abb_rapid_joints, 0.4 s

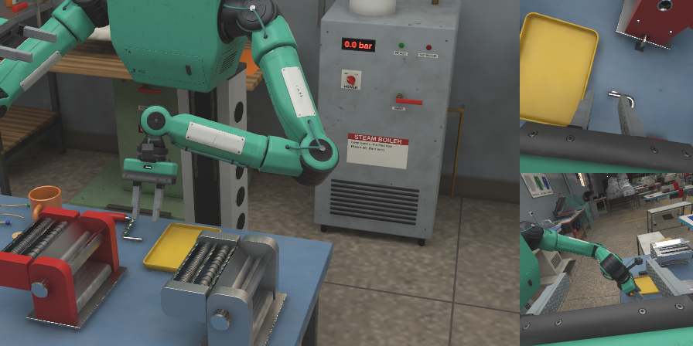R joints 51 26 -20 104 -62 82 -34, 529 -73 408, -23 96 -17, 97 23 -6, 110. L joints 39 36 -52 120 -150 100 71, 554 180 62, 44 7 -90, 24 -97 4, 34. Torso joints 629. Camera 1746 981 872, -82 -36 -45, -40 92 0
T_ROB_R: MoveAbsJ [51.3,25.5,-20.4,103.8,-62.3,81.9,-34.0], vmax, fine, tool0;
T_ROB_R: g_MoveTo 110.0;
T_ROB_L: MoveAbsJ [39.0,36.2,-52.2,119.8,-150.2,100.1,71.4], vmax, fine, tool0;
T_ROB_L: g_MoveTo 34.4;
Set_torso [628.7];

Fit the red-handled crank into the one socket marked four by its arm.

T_ROB_R: MoveAbsJ [51.2,25.5,-20.4,103.9,-62.3,81.9,-34.0], vmax, fine, tool0;
T_ROB_L: MoveAbsJ [44.7,33.7,-60.1,117.8,-147.6,102.2,77.2], vmax, fine, tool0;
